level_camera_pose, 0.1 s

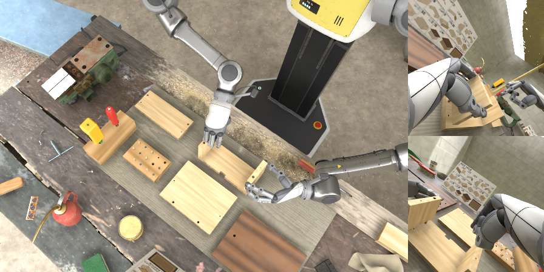R 64 1074 438, -4 94 -34, -37 -33 -87, 0, tips 22 47 87, 19 51 134, 6 47 81, -11 44 71. L 198 1119 348, -78 -3 63, 63 0 78, 85, tips 10 0 134, 25 -102 138, 6 -100 136, -11 -100 131. Base. Camera 2055, 2 92 40, 100 -2 0
R516768359496594466463467413000t500500500i500500500m500500500r500500500 L550780337422497563563500578085t500500500i500500500m500500500r500500500 B500500500

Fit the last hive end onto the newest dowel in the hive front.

Ri500501500 L550780337422495562562500578070t498453495i499520502m500519498r500508500
